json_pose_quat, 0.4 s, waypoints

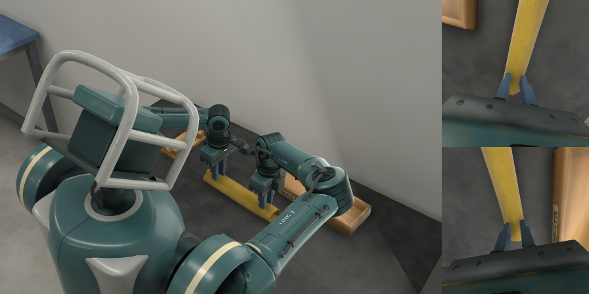R 509 -20 47, 0 1 -100, 100 -3 0, 20. L 514 157 49, 0 1 -100, -100 4 0, 20. Base. Camera -323 -525 1050, 60 48 -64, 63 -78 1
{"right": {"position": [0.509, -0.020, 0.047], "rotation": [0.002, -0.718, -0.696, -0.002], "gripper": 0.020}, "left": {"position": [0.514, 0.157, 0.049], "rotation": [0.002, -0.694, 0.720, 0.002], "gripper": 0.020}, "base": [0.000, 0.000, 0.000]}

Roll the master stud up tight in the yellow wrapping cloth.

{"right": {"position": [0.543, -0.021, 0.042], "rotation": [0.005, -0.715, -0.699, 0.001]}, "left": {"position": [0.545, 0.157, 0.041], "rotation": [0.001, -0.694, 0.720, 0.007]}}
